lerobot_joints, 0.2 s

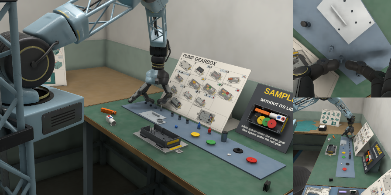R joints 12 60 27 81 -32 47 -93, 845 62 35, 0 0 -100, -48 88 0, 12, tips 0 -18 157, 30 123 159, 0 17 160, -30 121 160. Torso joints 538. Camera -465 -759 579, 79 53 -32, 57 -82 5
{"j1.pos": 12.0, "j2.pos": 59.7, "j3.pos": 27.1, "j4.pos": 80.6, "j5.pos": -32.4, "j6.pos": 47.3, "j7.pos": -92.7, "grip.pos": 8, "thumb_x.pos": 0.0, "thumb_y.pos": -18.5, "thumb_z.pos": 157.5, "index_x.pos": 30.3, "index_y.pos": 123.0, "index_z.pos": 158.6, "middle_x.pos": 0.0, "middle_y.pos": 16.6, "middle_z.pos": 159.6, "ring_x.pos": -30.3, "ring_y.pos": 121.2, "ring_z.pos": 160.1, "t1.pos": 538.5}

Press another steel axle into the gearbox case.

{"j1.pos": 12.0, "j2.pos": 59.8, "j3.pos": 27.0, "j4.pos": 80.6, "j5.pos": -32.5, "j6.pos": 47.1, "j7.pos": -92.7, "grip.pos": 7, "thumb_x.pos": 0.0, "thumb_y.pos": -17.1, "thumb_z.pos": 157.5, "index_x.pos": 30.3, "index_y.pos": 125.0, "index_z.pos": 157.2, "middle_x.pos": 0.0, "middle_y.pos": 15.1, "middle_z.pos": 159.6, "ring_x.pos": -30.3, "ring_y.pos": 125.6, "ring_z.pos": 155.8, "t1.pos": 538.5}
